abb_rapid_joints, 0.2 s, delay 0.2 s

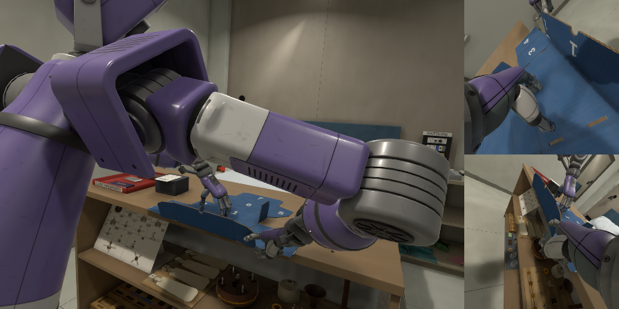R joints 56 78 -63 108 107 -27 -55, 403 -258 799, 7 11 -99, 52 84 13, 0, tips 31 83 87, 27 143 97, 5 40 64, -10 38 59. L joints 92 21 -76 64 87 -61 -59, 586 40 825, 13 15 -98, 0 99 15, 78, tips 15 0 124, 21 -93 126, 4 -93 126, -12 -94 122. Torso joints 427. Base. Camera -211 -473 1192, 86 48 -15, 49 -87 6
T_ROB_R: MoveAbsJ [56.3,77.5,-63.5,108.4,107.2,-27.3,-54.8], vmax, fine, tool0;
T_ROB_R: g_MoveTo 0.0;
T_ROB_R: Set_thumb [31.0,82.9,87.0];
T_ROB_R: Set_index [27.0,143.2,96.9];
T_ROB_R: Set_middle [5.0,40.0,64.1];
T_ROB_R: Set_ring [-10.2,38.0,58.9];
T_ROB_L: MoveAbsJ [92.0,21.4,-76.0,63.7,87.5,-61.4,-58.6], vmax, fine, tool0;
T_ROB_L: g_MoveTo 78.3;
T_ROB_L: Set_thumb [14.9,0.1,124.5];
T_ROB_L: Set_index [21.4,-93.0,125.7];
T_ROB_L: Set_middle [4.1,-93.5,125.6];
T_ROB_L: Set_ring [-12.4,-94.0,121.6];
Set_torso [427.4];
Set_base [0.0,0.0,0.0];

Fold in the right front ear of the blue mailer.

T_ROB_R: MoveAbsJ [72.7,63.0,-64.6,91.8,105.3,-50.3,-59.1], vmax, fine, tool0;
T_ROB_R: Set_thumb [30.9,82.8,87.2];
T_ROB_R: Set_index [26.0,143.8,96.2];
T_ROB_R: Set_middle [5.0,40.0,64.0];
T_ROB_R: Set_ring [-10.2,38.1,58.9];
T_ROB_L: MoveAbsJ [91.5,20.5,-77.9,62.1,85.5,-61.7,-58.4], vmax, fine, tool0;
T_ROB_L: g_MoveTo 75.0;
T_ROB_L: Set_thumb [15.1,-0.9,124.4];
T_ROB_L: Set_index [24.0,-86.5,125.7];
T_ROB_L: Set_middle [4.3,-94.0,125.0];
T_ROB_L: Set_ring [-12.5,-94.5,121.6];
Set_base [0.1,0.1,0.0];
